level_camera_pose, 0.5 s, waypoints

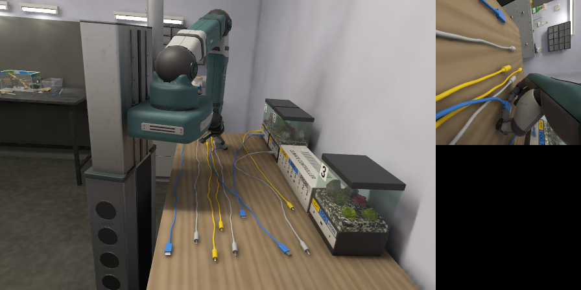R 67 491 1269, 54 82 17, -30 0 95, 10, tips 17 26 106, 18 58 107, 6 43 74. Base. Camera 491, 3 35 94, 100 -8 0
R517623567554582517470500595010t500500500i500500500m500500500 B500500500

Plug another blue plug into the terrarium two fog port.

R517623567554583517470500595000t504528487i505477484m500500495
